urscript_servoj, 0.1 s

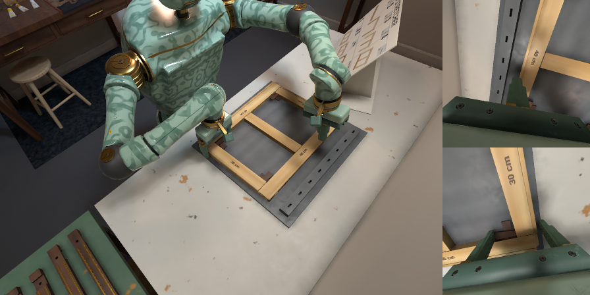R joints 100 43 -72 126 -137 130 35, 459 -163 26, 0 0 -100, 0 -100 0, 91. L joints 122 7 -97 55 -118 102 -73, 707 53 81, 21 0 -98, -98 0 -21, 0. Torso joints 130. Base. Camera 835 -448 688, -44 36 -82, 70 71 -7
servoj([1.7427, 0.7538, -1.2595, 2.1936, -2.3916, 2.2663, 0.6036]) # right
rq_move(43) # right
servoj([2.1319, 0.1138, -1.6917, 0.9616, -2.0523, 1.7721, -1.2765]) # left
rq_move(255) # left
set_torso([0.130])
set_base([0.000, 0.000, 0.0000])

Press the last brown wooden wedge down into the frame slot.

servoj([1.7447, 0.7398, -1.2606, 2.1911, -2.3916, 2.2709, 0.6116]) # right
set_base([0.000, 0.000, 0.0001])
